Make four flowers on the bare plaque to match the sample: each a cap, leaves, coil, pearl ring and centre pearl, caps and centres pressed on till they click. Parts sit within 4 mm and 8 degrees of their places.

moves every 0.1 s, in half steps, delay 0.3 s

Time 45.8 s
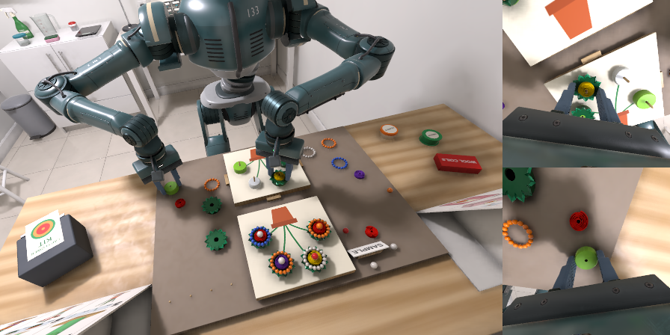C547 R432634359500600500420500440039e367575396 L510626359499600499409500542040e573570402

R593460500 L587500433493484503500
R595468499 L584508432492484501500
R598472500 L584514432492484501500
R600478500 L585518434492484501500
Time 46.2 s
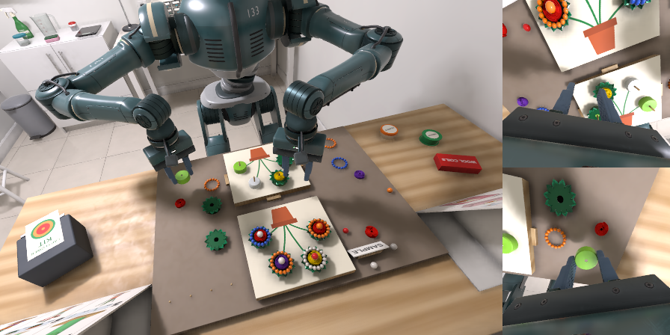C547 R446623359500600500420500439039e376573386 L523619349498600496406500533043e577567404

R601482499 L585520434492484501500
R600490500500498500500 L583522433492486501500
R597496498 L579524434494486500500
R584504499 L568524445494486500500
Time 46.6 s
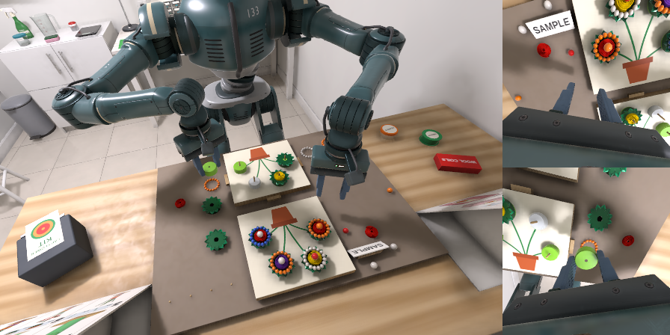C547 R467616359500600500421500439039e395573375 L541622334497600490402499521043e579567406

R563508500 L550520459494490500500
R533506501 L528512478
R511502500 L505504491499498498500
hold
